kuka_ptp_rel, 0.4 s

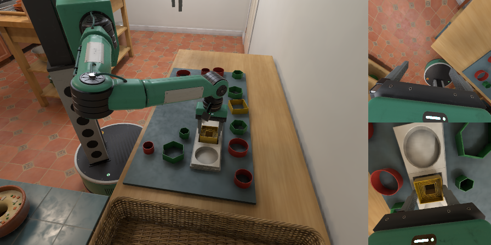R joints 95 102 -105 107 -95 80 -52, 373 -631 860, -1 -1 -100, -84 54 0, 65. L joints 110 50 -96 95 103 -98 46, 602 292 1080, 0 0 -100, 0 -100 0, 110. Torso joints 586. Base. Camera 42 -1161 1448, 29 69 -66, 92 -39 0

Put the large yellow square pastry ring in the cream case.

R: PTP_REL {A1 0.83, A2 -0.10, A3 -1.85, A4 -0.23, A5 -0.44, A6 -0.96, A7 0.00}
R: GRIP(59.0)
L: PTP_REL {A1 0.15, A2 -0.06, A3 0.06, A4 -0.12, A5 0.12, A6 -0.19, A7 -0.03}
SET_torso({t1 -2.0})
